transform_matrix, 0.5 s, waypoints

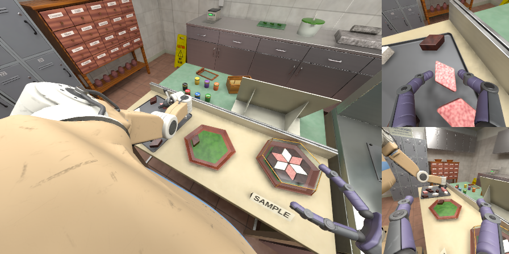R 326 -109 299, 17 98 -7, 98 -17 -2, 126, tips 0 -74 146, 0 74 147. L 422 640 32, 8 73 -68, 99 -12 0, 50, tips 0 33 146, 0 -33 147. Base. Head 44 52. Camera 70 53 631, 44 43 -79, 69 -72 0
right matrix: 0.034 0.984 0.173 0.326 0.066 -0.175 0.982 -0.109 0.997 -0.022 -0.071 0.299; gripper: 0.126; thumb: 0.000 -0.074 0.146; index: 0.000 0.074 0.147
left matrix: 0.083 0.993 0.085 0.422 0.676 -0.118 0.727 0.640 0.732 -0.003 -0.681 0.032; gripper: 0.050; thumb: 0.000 0.033 0.146; index: 0.000 -0.033 0.147
base: 0.000 0.000 0.000
head: 0.765 0.909

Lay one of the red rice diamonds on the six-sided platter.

right matrix: 0.033 0.984 0.173 0.326 0.065 -0.175 0.982 -0.109 0.997 -0.021 -0.070 0.299
left matrix: 0.081 0.992 0.095 0.422 0.676 -0.125 0.726 0.639 0.733 0.006 -0.681 0.028; gripper: 0.040; thumb: 0.000 0.028 0.146; index: 0.000 -0.028 0.147
